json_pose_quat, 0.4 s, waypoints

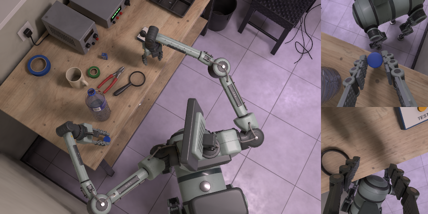R 574 142 73, -1 0 -100, 14 -99 0, 62. L 230 447 63, -11 -55 -83, -98 18 0, 31. Camera -181 303 1665, 30 -9 -95, -23 -97 2
{"right": {"position": [0.574, 0.142, 0.073], "rotation": [0.001, 0.997, 0.072, -0.003], "gripper": 0.062}, "left": {"position": [0.230, 0.447, 0.063], "rotation": [0.227, 0.610, -0.736, 0.187], "gripper": 0.031}}

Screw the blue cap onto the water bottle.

{"left": {"position": [0.280, 0.304, 0.062], "rotation": [0.187, 0.741, -0.603, 0.228], "gripper": 0.000}}
